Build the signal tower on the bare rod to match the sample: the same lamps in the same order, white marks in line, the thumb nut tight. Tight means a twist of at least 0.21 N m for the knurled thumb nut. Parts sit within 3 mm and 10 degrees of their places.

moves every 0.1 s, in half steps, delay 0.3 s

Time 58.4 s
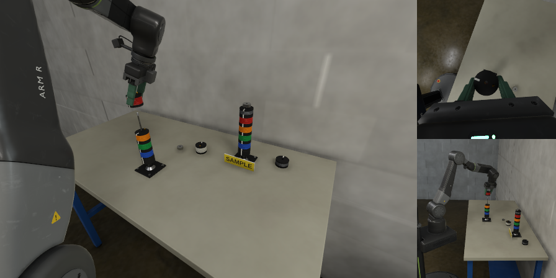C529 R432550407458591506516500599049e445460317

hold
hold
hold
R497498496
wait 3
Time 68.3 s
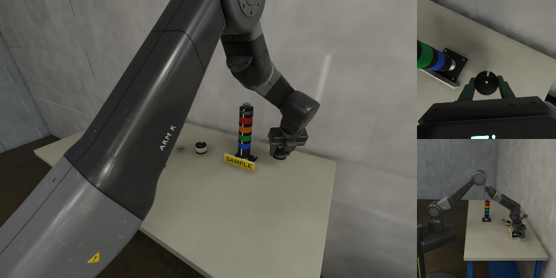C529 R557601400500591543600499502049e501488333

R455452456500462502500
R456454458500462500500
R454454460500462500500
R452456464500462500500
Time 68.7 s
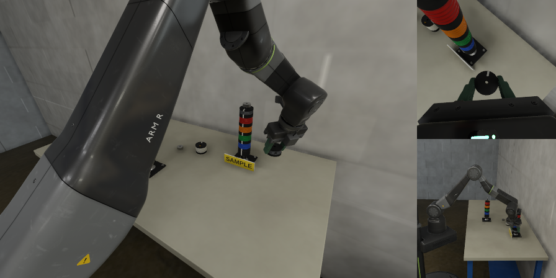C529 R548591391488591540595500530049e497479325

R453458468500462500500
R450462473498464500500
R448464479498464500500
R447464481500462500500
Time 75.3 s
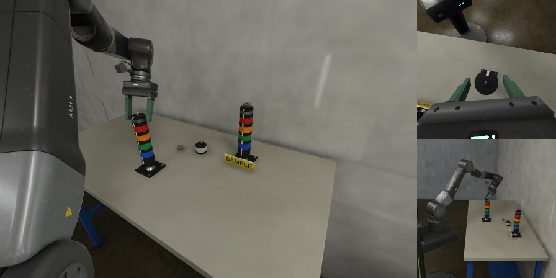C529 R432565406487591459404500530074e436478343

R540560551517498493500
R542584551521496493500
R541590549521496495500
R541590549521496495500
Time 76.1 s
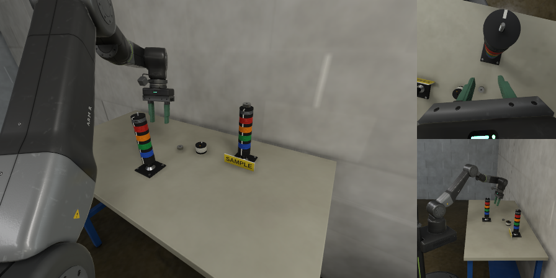C529 R445580426494597478403500526052e440489352

R532568540518496495500
R524552529514498496500
R517534518510500499500
R507516507506500499500
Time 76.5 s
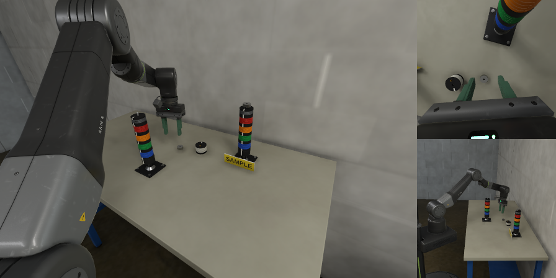C529 R454599436498600492403500523052e443497359

hold
hold
hold
R500510498
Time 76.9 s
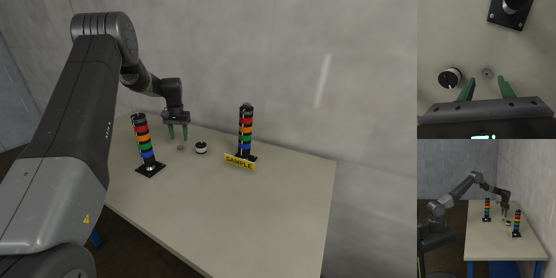C529 R458607441500600499403500522052e444502362

R500524498
R500538500
R498544500
R498540498
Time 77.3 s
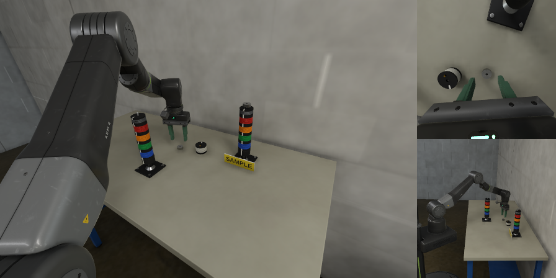C529 R458608441500600500402500522052e444502362

R500528498
R500514498
hold
hold
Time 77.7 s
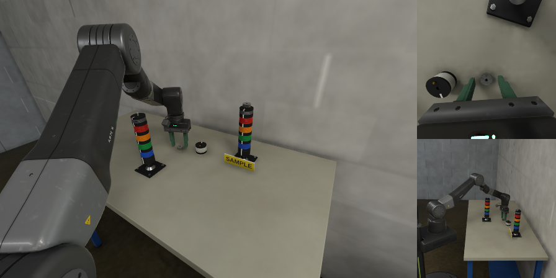C529 R458617441500600500402500522052e444507365

R500498498500500500460
R500498498500500500460
R500498498500500500460
hold
R500498498502500500469
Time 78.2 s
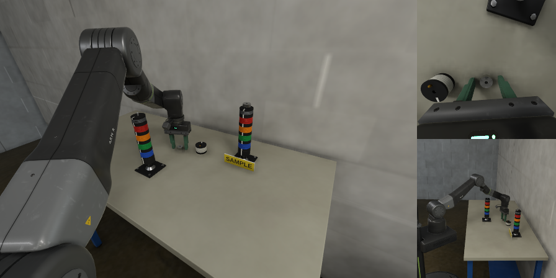C529 R458619441500600500402500522052e444509365

hold
R500498498500500500500
hold
hold
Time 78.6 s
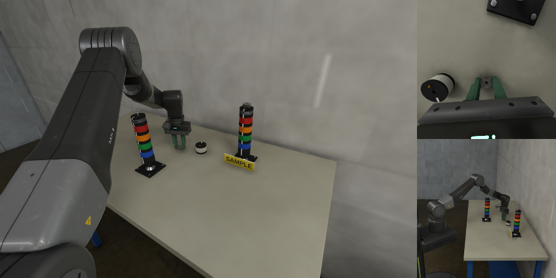C529 R458619441500600500402500522027e444508365

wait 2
R500482498
R500464498
R495444493500498500500
R490428485500496500500
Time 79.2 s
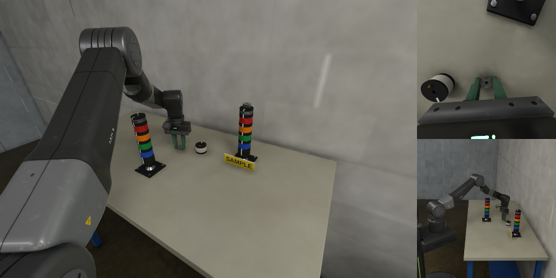C529 R458619441500600500402500522027e444508365

R485412478500496500500
R482406470500494500500
R479404469500492500500
R477404469498492500500
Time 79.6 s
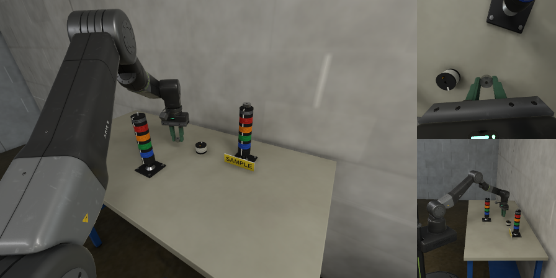C529 R456605440500600500402500520027e443501361

R475406469498494500500
R475406467500494500500
R477406465500492500500
R474408461500492500500
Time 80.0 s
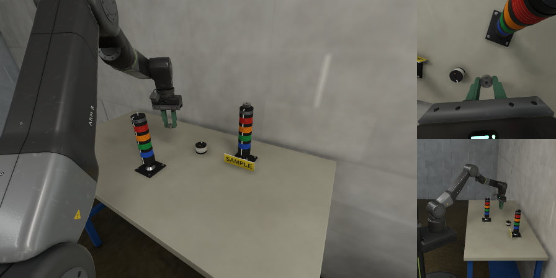C529 R452584433500600500401500515027e441487351

R469412456498494500500
R465418451498494500500
R457432442500492500500
R452448434500492500500
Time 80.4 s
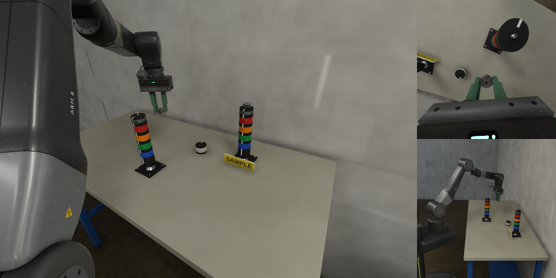C529 R446564425500600501400500510027e439475340

R452470434500494500500
R457492442498494500500
R475512465
R492524487
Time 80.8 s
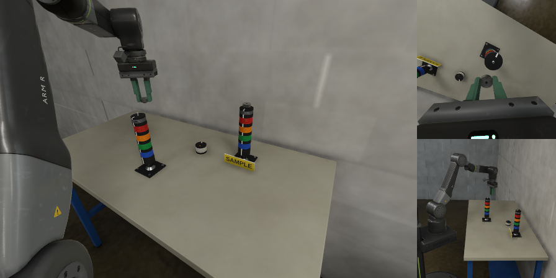C529 R437551413500600501400500504027e437465325

R500520498
hold
hold
hold
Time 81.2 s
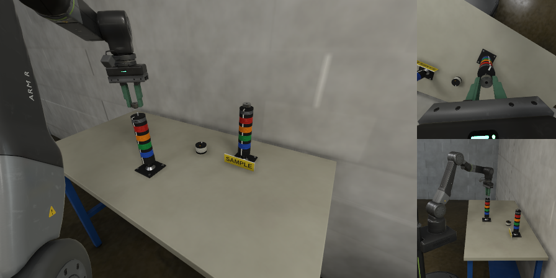C529 R432554406500600499400500502027e435462320

R502506498
R504514497
R502518498
R502516498
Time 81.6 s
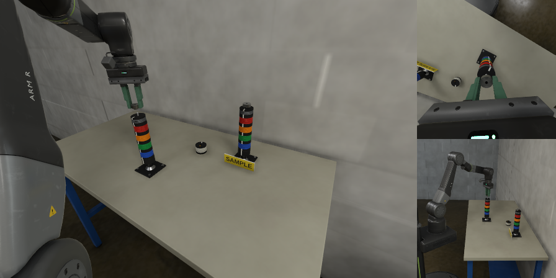C529 R432555406500600500400500502027e435462320

R500514498
R500512498
R500508498
hold
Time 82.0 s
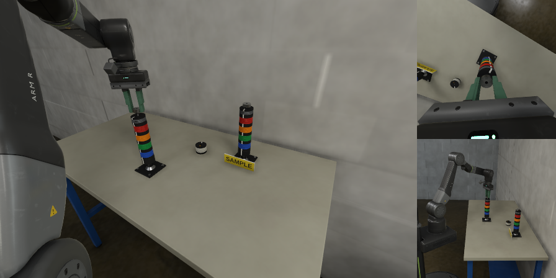C529 R432558406500600499400500502027e435463321

hold
R502502498500546500500
R502502498500592500500
R502502498500608500500
R502502498500608500500
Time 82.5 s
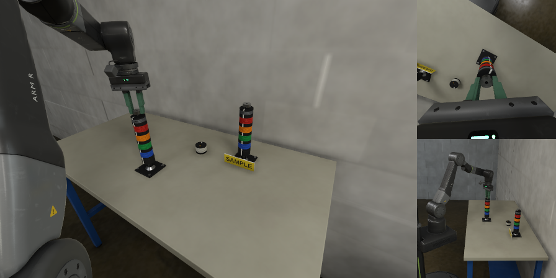C529 R432560406500600500400500502027e434463322

R502502498500608500500
R502502498500610500500
R502502498500610500500
R502502498500610500500
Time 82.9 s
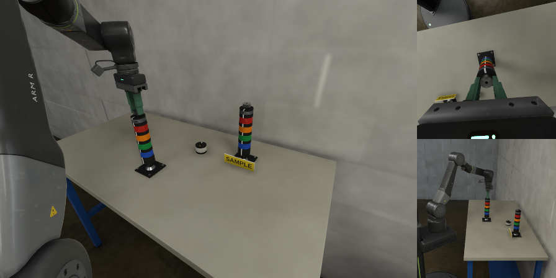C529 R432560406500600500428500569027e435463322

R502502498500610500500
R502502498500610500500
R502500498500608500500
R502500498500608500500
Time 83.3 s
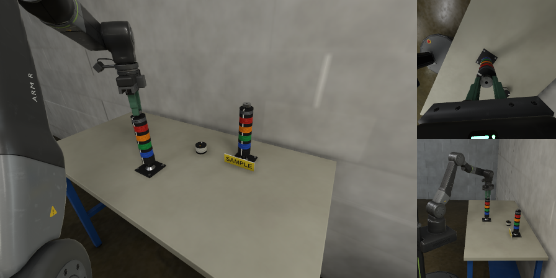C529 R432560406500600500502500600027e435463322

R500500498500610500500
R502500498500608500500
R502500498500608500500
R502500498500608500500
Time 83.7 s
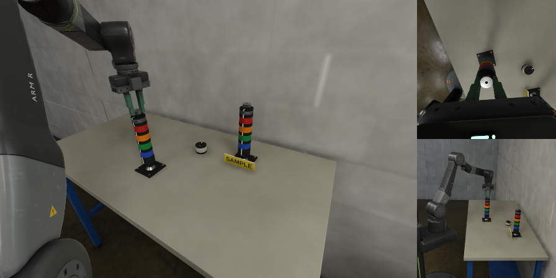C529 R432560406500600500575500567027e435463322

R502500498500608500500
R502500498500608500500
R502500498500608500500
R502500498500608500500
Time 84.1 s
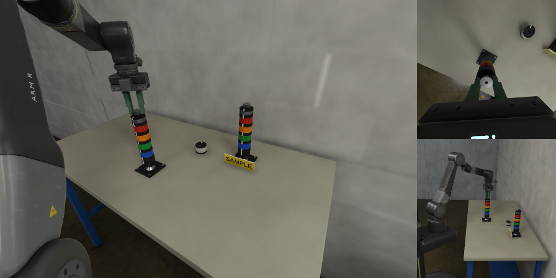C529 R432560406500600500600500490027e435463322

R502500498500608500500
R502500498500608500500
R502500498500608500500
R502500498500608500500
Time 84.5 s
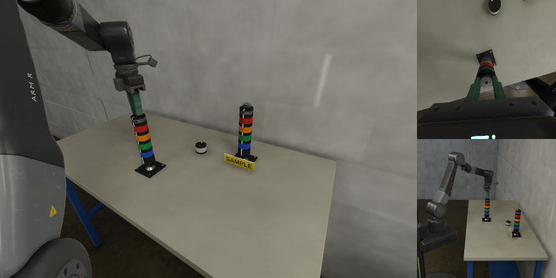C529 R432560406500600500569500427027e435463322

R502500498500608500500
R502500498500608500500
R502500498500608500500
R502500498500602500500
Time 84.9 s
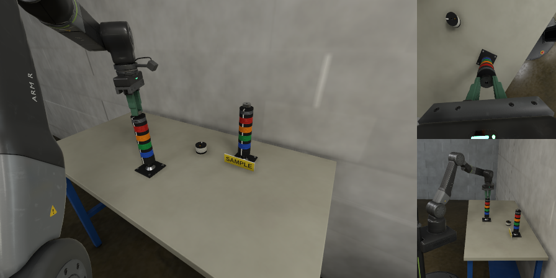C529 R432560406500600500483500401027e434463322

R502500498500564500500
hold
hold
hold
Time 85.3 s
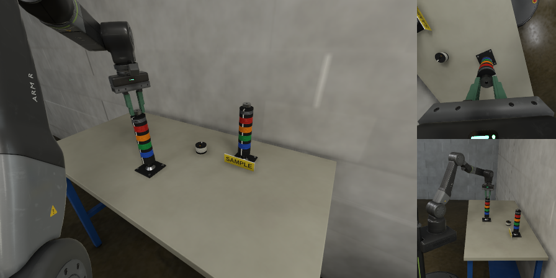C529 R432560406500600500417500444027e434463322

R502500498500500500512
hold
hold
hold
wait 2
